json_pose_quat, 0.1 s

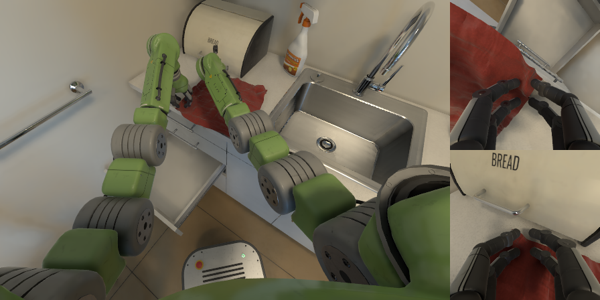R 878 -114 937, 77 -21 -61, -26 -97 0, 13, tips 19 -15 147, 18 14 146, -18 16 147, -18 -17 147. L 716 64 929, 19 -3 -98, 17 98 0, 17, tips 18 16 147, 18 -16 146, -18 -14 147, -18 14 147. Camera 104 -12 1467, 53 -10 -84, -17 -98 0
{"right": {"position": [0.878, -0.114, 0.937], "rotation": [0.057, 0.889, -0.119, 0.439], "gripper": 0.013, "thumb": [0.019, -0.015, 0.147], "index": [0.018, 0.014, 0.146], "middle": [-0.018, 0.016, 0.147], "ring": [-0.018, -0.017, 0.147]}, "left": {"position": [0.716, 0.064, 0.929], "rotation": [0.098, 0.087, 0.991, -0.008], "gripper": 0.017, "thumb": [0.018, 0.016, 0.147], "index": [0.018, -0.016, 0.146], "middle": [-0.018, -0.014, 0.147], "ring": [-0.018, 0.014, 0.147]}}

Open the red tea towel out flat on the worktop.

{"right": {"position": [0.879, -0.114, 0.937], "gripper": 0.022, "thumb": [0.019, -0.022, 0.147], "index": [0.018, 0.021, 0.146], "middle": [-0.018, 0.026, 0.147], "ring": [-0.018, -0.027, 0.147]}, "left": {"position": [0.717, 0.068, 0.928], "gripper": 0.030, "thumb": [0.018, 0.024, 0.147], "index": [0.018, -0.025, 0.146], "middle": [-0.018, -0.020, 0.147], "ring": [-0.018, 0.020, 0.147]}}
